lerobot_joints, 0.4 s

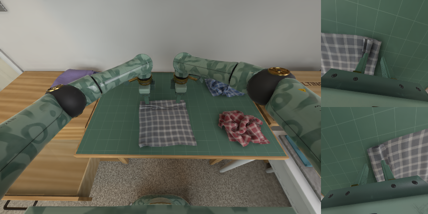R joints 90 11 -97 56 114 -91 -17, 603 -92 845, 1 0 -100, -100 0 -1, 37. L joints 79 9 -76 56 101 -105 -11, 597 72 843, 2 0 -100, 100 -1 2, 37. Torso joints 294. Base. Head 0 52. Camera 160 0 1323, 62 0 -78, 0 -100 0
{"right_j1.pos": 89.8, "right_j2.pos": 11.1, "right_j3.pos": -97.5, "right_j4.pos": 56.1, "right_j5.pos": 114.3, "right_j6.pos": -91.4, "right_j7.pos": -16.8, "right_grip.pos": 34, "left_j1.pos": 79.4, "left_j2.pos": 8.6, "left_j3.pos": -76.2, "left_j4.pos": 56.4, "left_j5.pos": 100.6, "left_j6.pos": -105.3, "left_j7.pos": -11.2, "left_grip.pos": 34, "t1.pos": 293.9, "forward.pos": 0.0, "left.pos": 0.0, "turn_left.pos": 0.0, "pan.pos": 0.1, "tilt.pos": 51.6}

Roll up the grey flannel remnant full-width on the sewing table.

{"right_j1.pos": 86.5, "right_j2.pos": 8.9, "right_j3.pos": -97.2, "right_j4.pos": 51.1, "right_j5.pos": 111.7, "right_j6.pos": -88.8, "right_j7.pos": -20.3, "right_grip.pos": 34, "left_j1.pos": 77.1, "left_j2.pos": 6.3, "left_j3.pos": -76.1, "left_j4.pos": 51.0, "left_j5.pos": 97.4, "left_j6.pos": -101.5, "left_j7.pos": -15.7, "left_grip.pos": 34, "t1.pos": 293.9, "forward.pos": -0.1, "left.pos": 0.0, "turn_left.pos": 0.0, "pan.pos": 0.1, "tilt.pos": 51.7}
